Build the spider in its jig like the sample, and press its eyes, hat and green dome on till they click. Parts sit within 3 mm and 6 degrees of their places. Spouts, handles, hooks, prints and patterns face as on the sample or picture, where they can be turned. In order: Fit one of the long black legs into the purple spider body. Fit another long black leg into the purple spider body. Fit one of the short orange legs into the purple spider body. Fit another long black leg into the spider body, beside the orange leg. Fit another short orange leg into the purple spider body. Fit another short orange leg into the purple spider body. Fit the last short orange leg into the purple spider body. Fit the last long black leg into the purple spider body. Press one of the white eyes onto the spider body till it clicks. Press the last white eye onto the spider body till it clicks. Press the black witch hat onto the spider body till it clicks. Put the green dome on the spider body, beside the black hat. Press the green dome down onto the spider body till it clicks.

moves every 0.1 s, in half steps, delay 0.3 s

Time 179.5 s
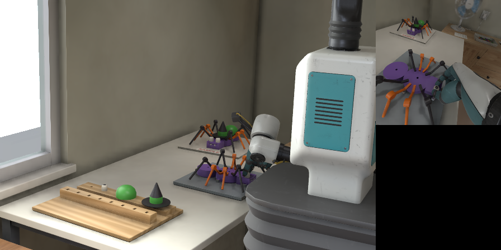C514 R551654712465591521550499586003t516534625i516560626m507545564r490543557l478541552e628630649

R498502498t500497500i500503500
R498498498t500495500i500505500
R498480498t499494500i499506500m500500502r500500503l501500501
R496454499t499496500i499503500m500499507r500499504l502497503
R487426496500494498500m500499505l501499503
R473408491498486496500r500497504l501498504
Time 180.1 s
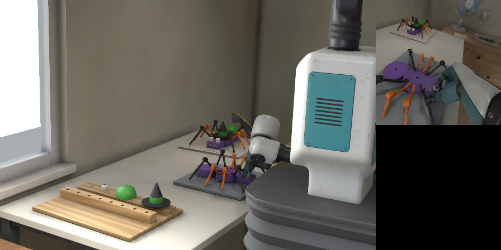C514 R551655711465591521550499586008t516531625i516563626m507545564r490542557l477541552e627630648

R444402485495470491500m500499504r500498504l500500505
R417406479494456485500t500501500
R397426471496444482500r500500502
R387444466497440480500m499500502r500500502
R378460463499434478500r500501502
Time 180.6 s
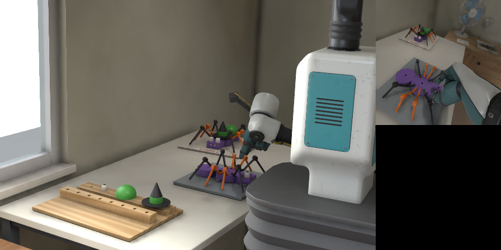C514 R546637710465592516541500591013t515527625i515567626m507544570r490540563l479539557e623626658

R370470462501430476500
R366480461503426477500m500501501
R366486459507426477500
R365492457511424478500
R367496455514426480500
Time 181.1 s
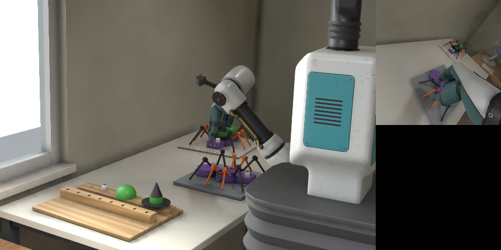C514 R518624702479598498489500599012t515528625i515567626m506543574r490540566l478539559e579634649

R367504453516426482500
R371510454518426484500
R373520456521428487500
R375528456521428491500
R381546457521432493500
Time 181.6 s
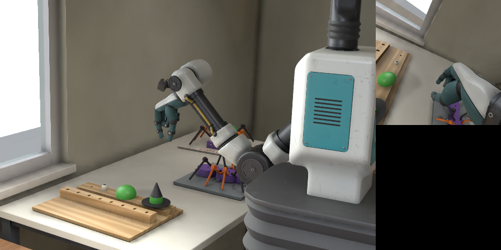C514 R484623691500600500430500572012t515528625i515567626m506544574r490540566l478539559e548624636

R392564462522436495500
R415584469518450498500
R443596479512464500500
R470590488506480503500
R491568495502492504500
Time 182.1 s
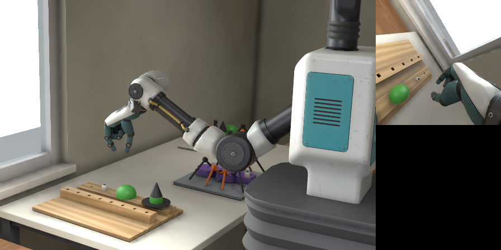C514 R452632681505598520402501518012t515528625i515567626m506544574r490540566l478539559e535613629

R502540500500498502500
hold
R502500500
hold
hold
